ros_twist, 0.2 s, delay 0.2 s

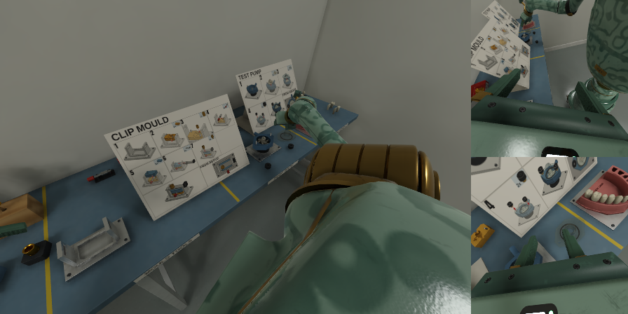R 324 -754 114, 46 -56 -69, -77 -64 -1, 50. L 381 53 279, -29 -84 -46, -81 47 -35, 110. Base. Camera 102 -68 553, 42 -59 -69, -82 -58 0

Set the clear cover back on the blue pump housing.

right_twist: {linear: {x: -0.035, y: -0.076, z: -0.063}, angular: {x: -0.02, y: 0.01, z: -0.21}}
right_gripper: {position: 0.050}
left_twist: {linear: {x: 0.000, y: 0.000, z: 0.000}, angular: {x: 0.00, y: 0.00, z: 0.00}}
left_gripper: {position: 0.110}
cmd_vel: {linear: {x: 0.000, y: 0.000}, angular: {z: 0.00}}
